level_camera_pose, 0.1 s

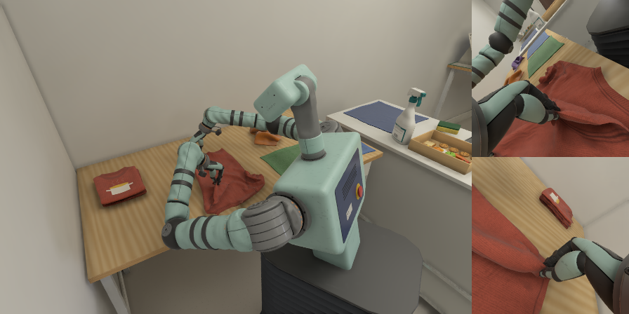R -212 700 1113, 0 100 0, -95 0 -33, 0, tips 13 31 106, 18 42 106, 5 43 106. L -101 686 868, 0 100 0, -78 0 -63, 0, tips 10 -34 105, 18 -39 104, 2 -41 107. Base. Camera 1523, -2 55 84, 100 4 0
R447675528500600500405500467000t500500500i500500500m500500500 L475671467500600500422500437000t500500500i500500500m500500500 B500500500

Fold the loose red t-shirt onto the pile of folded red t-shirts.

R446674528499600500405499467000t505537479i497475486m500488493 L474670467502600501423502437000t508464479i496520488m502514491
